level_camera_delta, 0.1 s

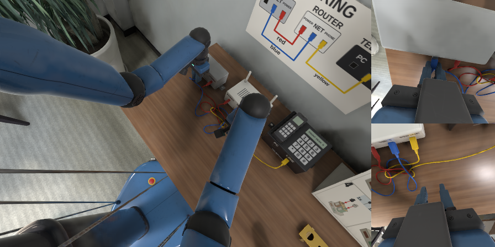R 177 651 218, 0 100 0, 61 0 -80, 33. L 51 711 514, 1 100 1, 60 0 -80, 14. Base. Camera 754, 0 93 38, 100 0 0

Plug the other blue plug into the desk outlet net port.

R500500500 L504500504499500501486
